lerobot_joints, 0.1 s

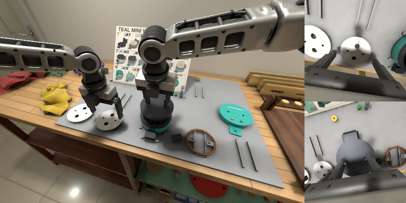R joints 110 13 -105 98 95 -79 -83, 444 -10 120, 22 -6 -97, -26 -97 0, 61. L joints 110 42 -118 104 102 -73 -138, 439 185 64, 0 0 -100, -26 -97 0, 110. Torso joints 398. Base. Head 1 42. Camera 124 2 407, 74 1 -67, 2 -100 0
{"right_j1.pos": 110.3, "right_j2.pos": 13.4, "right_j3.pos": -105.3, "right_j4.pos": 97.6, "right_j5.pos": 95.3, "right_j6.pos": -79.0, "right_j7.pos": -83.0, "right_grip.pos": 56, "left_j1.pos": 110.3, "left_j2.pos": 41.7, "left_j3.pos": -118.1, "left_j4.pos": 104.4, "left_j5.pos": 101.5, "left_j6.pos": -72.8, "left_j7.pos": -137.6, "left_grip.pos": 100, "t1.pos": 397.6, "forward.pos": 0.0, "left.pos": 0.0, "turn_left.pos": 0.0, "pan.pos": 1.1, "tilt.pos": 42.0}

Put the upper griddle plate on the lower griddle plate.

{"right_j1.pos": 109.8, "right_j2.pos": 13.0, "right_j3.pos": -105.4, "right_j4.pos": 98.0, "right_j5.pos": 94.8, "right_j6.pos": -78.6, "right_j7.pos": -82.2, "right_grip.pos": 47, "left_j1.pos": 110.3, "left_j2.pos": 41.7, "left_j3.pos": -118.1, "left_j4.pos": 104.4, "left_j5.pos": 101.5, "left_j6.pos": -72.8, "left_j7.pos": -137.7, "left_grip.pos": 100, "t1.pos": 397.6, "forward.pos": 0.0, "left.pos": 0.0, "turn_left.pos": 0.0, "pan.pos": 1.0, "tilt.pos": 42.0}
